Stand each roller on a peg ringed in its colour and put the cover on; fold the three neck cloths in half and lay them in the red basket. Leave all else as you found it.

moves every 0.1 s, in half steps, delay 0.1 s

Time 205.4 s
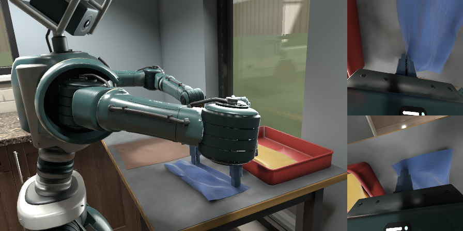C516 R541602421499600500409499459000e524536349 L516602460499600500409499460002e483537525

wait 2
R502498500
R502494500
R502490500
R502488500500500500517
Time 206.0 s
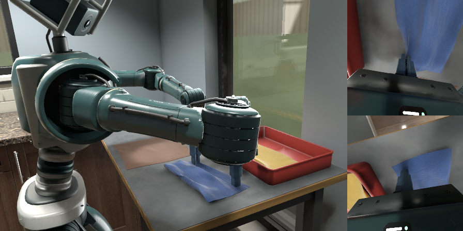C516 R541601421499600500409499459000e524536348 L516602460499600500409499460002e483537525

R498492500500500502500
R494496501498500504535
R494498501
R494500501
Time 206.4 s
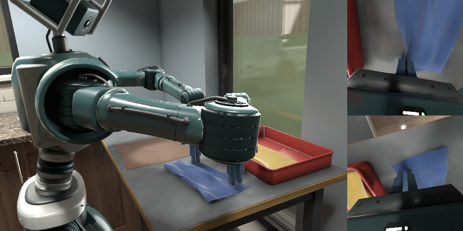C516 R541599421498600500409498459017e524535348 L516602460499600500409499460002e483537525

R494502501
R496504500
R498504500
R500506500
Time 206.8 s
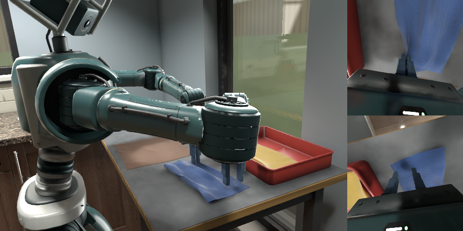C516 R539599421498600499409498459035e524535348 L516602460499600500409499460002e483537525

hold
hold
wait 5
R502502502
R502504502
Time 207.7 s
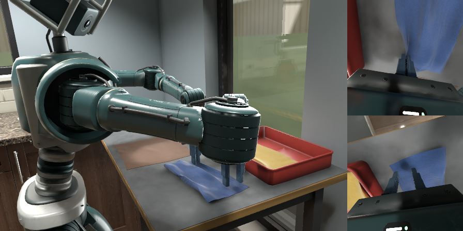C516 R539600421498600499409498459035e524535348 L516602460499600500409499460002e483537525

R500508500
R500510500
R500510500
R500508500
